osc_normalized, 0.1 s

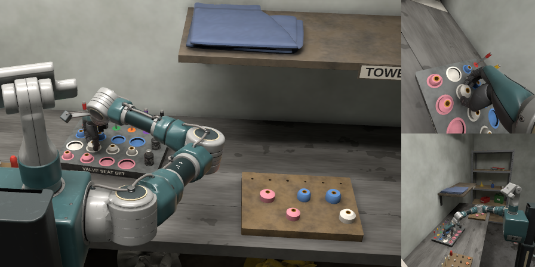R 624 46 45, 2 1 -100, 89 46 2, 29, tips 15 25 124, 24 69 125, 6 68 125, -10 43 56, -22 42 51. Base. Camera -797 -336 1058, 83 3 -56, 5 -100 2

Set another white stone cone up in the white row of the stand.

[-0.015, 0.004, 0.021, 0.000, 0.000, 0.000, 0.71, 0.000, 0.000, 0.000, 0.000, 0.000, 0.000, 0.000, 0.000, 0.000, 0.000, 0.000, 0.000, 0.000, 0.000, 0.000, 0.000, 0.000, 0.000]
